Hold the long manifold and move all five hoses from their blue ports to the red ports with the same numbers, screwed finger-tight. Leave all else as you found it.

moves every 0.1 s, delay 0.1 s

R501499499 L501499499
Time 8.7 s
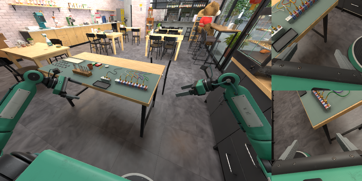C540 R562587355433563539562517577110e629606263 L402596366567566534520527406110e349602267

R501502499 L501502499
R500509499e499510500 L501508499e500508501
R500517499e499518500 L500516498e500517501
R500523499e500523500 L500522498e500522500
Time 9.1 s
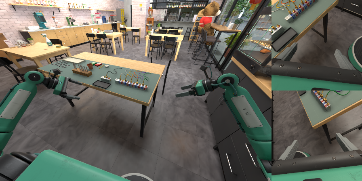C540 R565594358433563539561517577110e632613266 L405603368567566534521527406110e352609269

R501524499e500523499 L501524499e500522500
R501522498e499523500 L501522499e500521501
R501517499e499520502 L501516499e499519502
R500509499e500514503 L500509499e499513503
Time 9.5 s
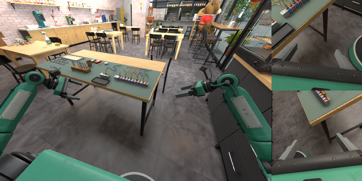C540 R568594358433563539561517577110e635612266 L408603368567566534521527406110e356609269

hold
hold
hold
hold
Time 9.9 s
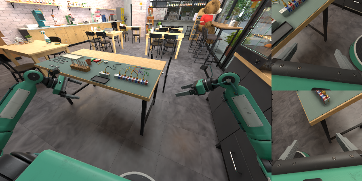C540 R572592354433563539561517577110e639610262 L412600365567566534521527406110e359607266

R501500499
R501500499 L507494499503500501500
L517484499509501502500
L527475499513502502500
L533469499516502502500
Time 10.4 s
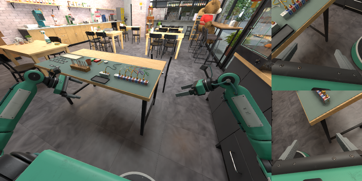C540 R572592354433563539561517577110e639610262 L416596365566564539519536409110e360607267

L535467499518502503500
L535467500519502503500
L535467500519502503500
L534468500519502503500
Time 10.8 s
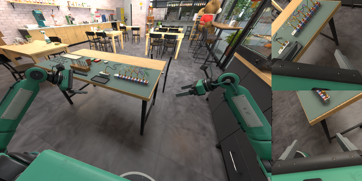C540 R572592354433563539561517577110e639610262 L431583366565555553514559421110e360606271

L532470500518502502460
L531471500518502502460
L530471500519502503460
L530472500519502503460
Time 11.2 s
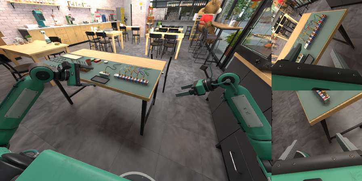C540 R572592354433563539561517577110e639610262 L445570366564542564509579439070e359601277

L529474501519502502462e498485513
L528475501519502502500e499485514
L526477501519502503500e503490516
L525478501518502503500e507497519
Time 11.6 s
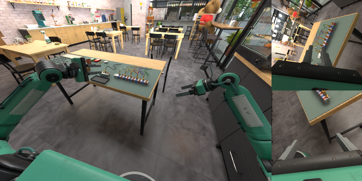C540 R572592354433563539561517577110e639610263 L458559367565525572504593464023e359594283

L524479502518502503500
L524479502518502503500
L523480502519503503500
L522482502519503503500
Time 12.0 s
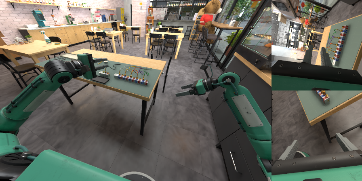C540 R572591354433563539561517577110e639610263 L468550369566508575498600490023e365597292

L520484502518502503500
L520485502518502503500
L519486502518502503500
L518487502518502503500
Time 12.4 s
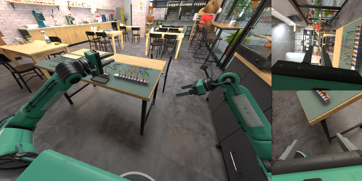C540 R572591354433563539561517577110e639610263 L477544370569491572493598518023e373604300

L517488502519502503500
L516489503519502502500
L515491503518503502500
L514493502518504503500
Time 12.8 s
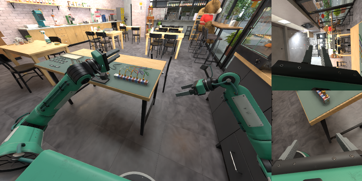C540 R572591354433563539561517577110e639610263 L485539372571475565491589545023e379608304

L513494502518504504500
L512495503518504504500
L511496503517505504500
L510497503517506504500
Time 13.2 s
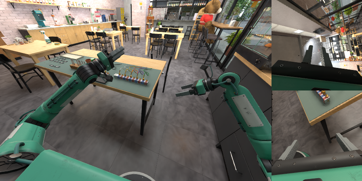C540 R572591354433563539561517577110e639610262 L490537373577463552490573568023e378602306

L509498503517506504500
L508500503517506505500
L507502503517507505500
L506503503516507505500e499473510
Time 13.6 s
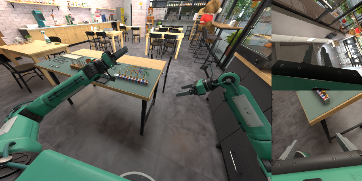C540 R572591354433563539561517577110e639610262 L494536375583456534493552585023e374589310

L506504503516507506500e503479511
L506505503516508507500e506483512
L504506503515508507500e508484513
L504507504515508507500
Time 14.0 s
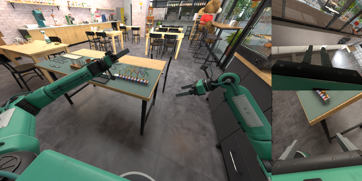C540 R572592354433563539561517577110e639610262 L497539377590458514500530595023e376581314

L503508504515508507500
L502509504515508507500
L501507503512506505500
L501502501506503503500
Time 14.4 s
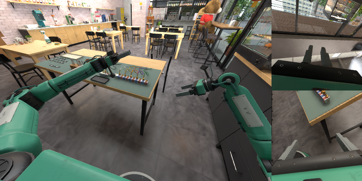C540 R572592354433563539561517577110e639610262 L497543379594466494509509599023e380578319

hold
hold
hold
hold
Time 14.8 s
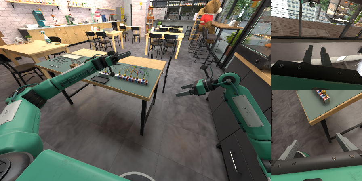C540 R572592354433563539561517577110e639610262 L498543380594468492511506599023e380577320

hold
L500498498
hold
L500498498
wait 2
R494501509501499501500 L501504501506504503500
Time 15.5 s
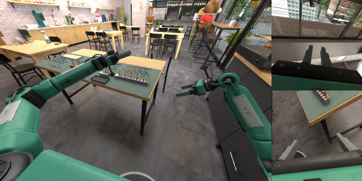C540 R572592354433563539561517577110e639610262 L498543379594468492510506599023e380577319

R487502520503498501460 L501509503512508506500
R482505532504497502460 L501511506514509508500
R478507539506495503460 L500511505514509508500
R475507543507494504480 L500510504515509508500
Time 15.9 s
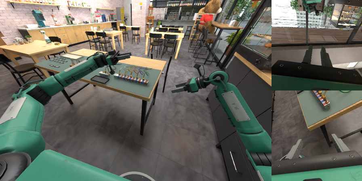C540 R565594367429558539557515581066e631611271 L498548382595481475523489597023e386574325

R475507544508494505500 L500511504515509509500
R475508544509493505500 L499511504514510509500
R475508543509493505500 L499511504514510508500
R475508542509494505500 L500511505514509508500
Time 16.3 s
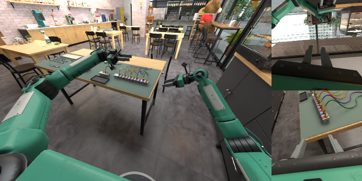C540 R554597387421548537547509588064e617611284 L497553384591500459539472588023e394570331

R475510541509494505500 L500511505514509509500
R475511539508495504500 L499511505514509509500
R477512535506496503500 L499511505514509508500
R481511528504497502500 L499511505514509508500
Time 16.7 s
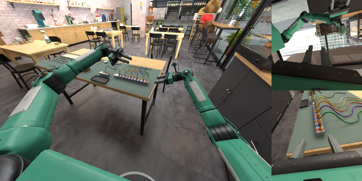C540 R543603404415539535539502592064e601606295 L496559387584520449555461574023e403565336

R484511522503499501500 L499511505514510509500
R488510515502500501500 L499511506514510509500
R491509509 L499511506514509508500
R496505503 L499511506514509508500
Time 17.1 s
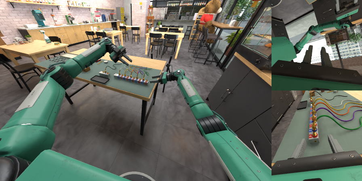C540 R537608411414537535537500593064e593602300 L496564390572541444569454556023e413559340

L499511506514509509500
L499510507514509509500
L498511507515510509500
R501499499 L498511508515510508500
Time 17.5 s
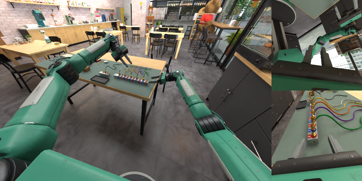C540 R537608412414537535538500593064e592602300 L494569394558561445582454535023e421554342

L498511508514509508500
L497510508514509509500
L498510508514509509500
L498510508514509508500
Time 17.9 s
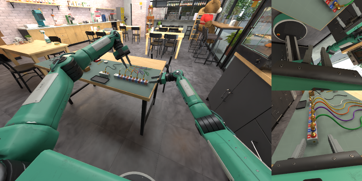C540 R537608412414537535538500593064e592602300 L493574398542578453590460514023e427549343

L497510509515509508500
L497510509515509508500
L498509509514509509500
L498509510514509509500
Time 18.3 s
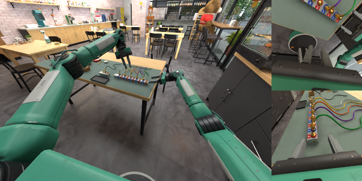C540 R537608412414537535538500593064e592602300 L492579403526590466595470493023e429546343

L498509510514510508500
L497509510514510508500
L498509510515509508500
L498508510514509508500
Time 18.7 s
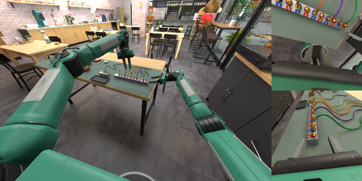C540 R537608412414537535538500593064e592602300 L491584408511598484596485474023e429544342

L498507509513509508500
L499505507511507506500
L499505505508505504500
L499513502
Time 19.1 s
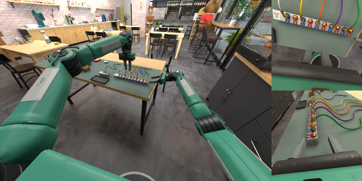C540 R537608412414537535538500593064e592602300 L490587412501600499593499463023e428543342

L500522500
L500523500
L500518498
L500508498501500500500
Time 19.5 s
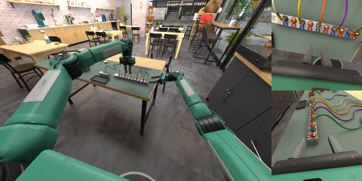C540 R537608412414537535538500593064e592602300 L490596412500600499593500462023e427547342

hold
hold
L501499499
hold
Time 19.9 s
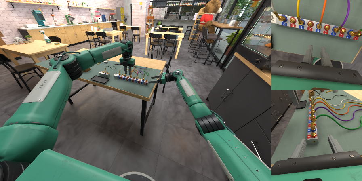C540 R537608412414537535538500593064e592602300 L490597412500600500593500462023e427547342

hold
R501498498
R501497497
hold
hold
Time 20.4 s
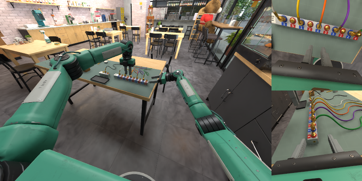C540 R537608411414537535538500593064e593602300 L490597412500600500593500462023e427547342

hold
R500494492
R499491486e504509494
R496500489
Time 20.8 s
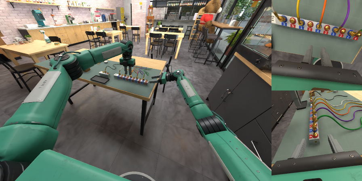C540 R537606409414537535538500593064e594605298 L490597412500600500593500462023e427547342

R492510496
R489516501
R489515503500501501500
R489511503
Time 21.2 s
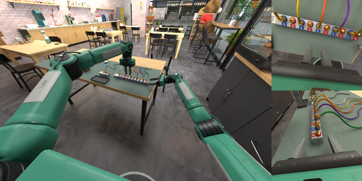C540 R532612409414537535538500592064e591608298 L490597412500600500593500462023e427547342

R491507503500500500500
R492503502
R493502501500500500460
R497500500500500500460
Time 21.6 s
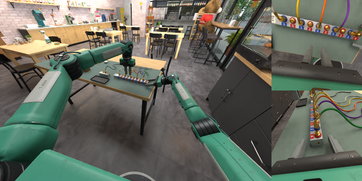C540 R529615411414537535538500592050e588607299 L490597412500600500593500462023e427547342

R499499499500500500460
R501498498500500500490
R501498498500500500490
R501498498500500500490
hold
hold
R500498498
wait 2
R500498493500499500500
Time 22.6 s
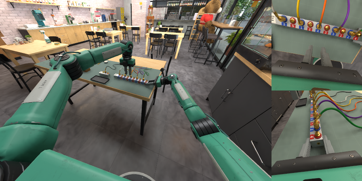C540 R528615411414537535538500592035e588607299 L490597412500600500593500462023e427547342

R499498487500498500500
R499498484
R499498485
R499498489
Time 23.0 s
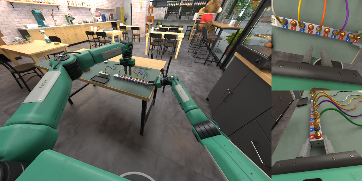C540 R528615406414537535538500592035e591612296 L490597412500600500593500462023e427547342

R500498491
hold
hold
R500498498500499500500
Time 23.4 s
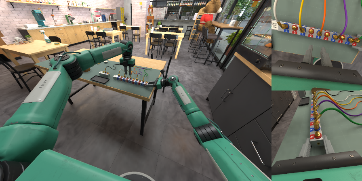C540 R528615404414537536538500592035e592613294 L490597412500600500593500462023e427547342

R500498498500500500500
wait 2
R501498499
hold
L501500498
L502505500
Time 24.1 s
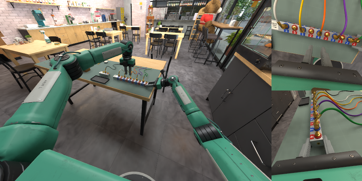C540 R528615404414537536538500592035e592613295 L490597412500600500593500462023e427547342

L502511502
L503513503499501501500
L503513503
L503513502500501500500
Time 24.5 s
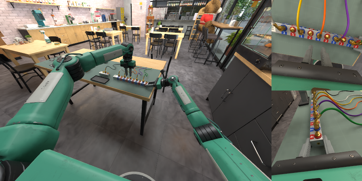C540 R528615405414537536538500592035e592613295 L491602413499600499592500461023e430550343

L503514502500501500500
L504513503
L504512505500501500500
L503509506
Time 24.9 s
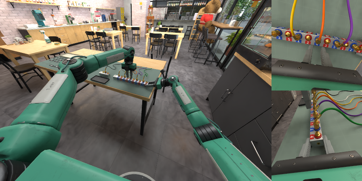C540 R528615404414537536538500592035e592613295 L492609415499600499592500460023e433553344

L504506507500500500500
L504502506
L503501504
hold
